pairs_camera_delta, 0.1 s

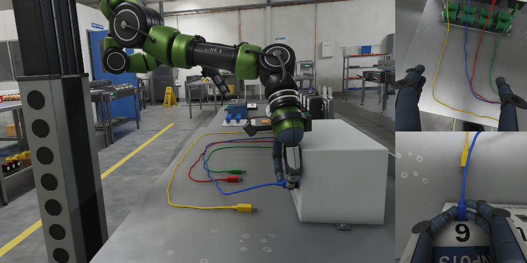R 185 100 634, 10 96 25, 1 -25 97, 10, tips 0 -13 144, 12 16 146, -12 13 146. L 119 -159 1290, 55 82 17, -4 22 -97, 126, tips 0 75 145, 12 -74 147, -12 -74 147. Base. Camera 1160, -6 -98 -20

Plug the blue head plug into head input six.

R: position x=+1 y=-1 z=+0 rotation rx=-0.1 ry=+0.0 rz=-0.2 grip=-10 thumb thumb_x=+0 thumb_y=+5 thumb_z=-2 index index_x=+0 index_y=-5 index_z=-1 middle middle_x=+0 middle_y=-4 middle_z=-1 | L: position x=+0 y=+0 z=+0 rotation rx=-0.1 ry=+0.0 rz=+0.0 | base forward=+0 left=+0 turn_left=+0.0
